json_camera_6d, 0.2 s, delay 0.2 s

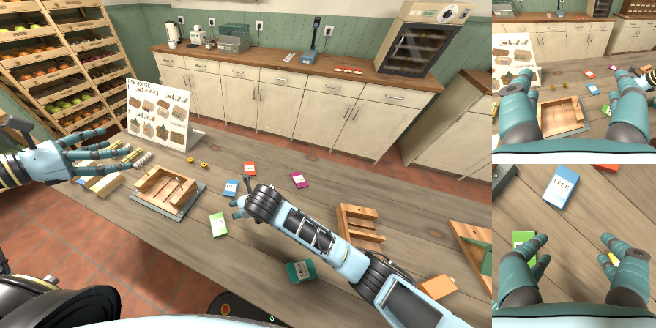R 5 145 572, -15 26 95, 95 -23 21, 75, tips 19 -45 131, 19 46 131, -19 46 131, -19 -46 131. L -321 -39 395, 60 -34 73, 78 43 -45, 112, tips 19 66 131, 19 -66 131, -19 -66 131, -19 66 131. Base. Camera 596, 0 -68 -74
{"right": {"position": [0.005, 0.145, 0.572], "rotation": [-0.277, -0.936, 0.216, 0.950, -0.233, 0.209], "gripper": 0.075, "thumb": [0.019, -0.045, 0.131], "index": [0.019, 0.046, 0.131], "middle": [-0.019, 0.046, 0.131], "ring": [-0.019, -0.046, 0.131]}, "left": {"position": [-0.321, -0.039, 0.395], "rotation": [0.164, -0.838, -0.521, 0.784, 0.431, -0.446], "gripper": 0.112, "thumb": [0.019, 0.066, 0.131], "index": [0.019, -0.066, 0.131], "middle": [-0.019, -0.066, 0.131], "ring": [-0.019, 0.066, 0.131]}, "base": [0.000, 0.000, 0.000]}

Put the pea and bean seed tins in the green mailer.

{"right": {"position": [-0.075, 0.143, 0.516], "rotation": [-0.278, -0.938, 0.209, 0.949, -0.233, 0.213], "gripper": 0.058, "thumb": [0.019, -0.043, 0.131], "index": [0.019, 0.043, 0.132], "middle": [-0.019, 0.043, 0.131], "ring": [-0.019, -0.043, 0.131]}, "left": {"position": [-0.322, -0.038, 0.394], "rotation": [0.162, -0.838, -0.521, 0.784, 0.431, -0.448], "gripper": 0.112, "thumb": [0.019, 0.066, 0.131], "index": [0.019, -0.066, 0.131], "middle": [-0.019, -0.066, 0.131], "ring": [-0.019, 0.066, 0.131]}, "base": [0.000, 0.000, 0.000]}
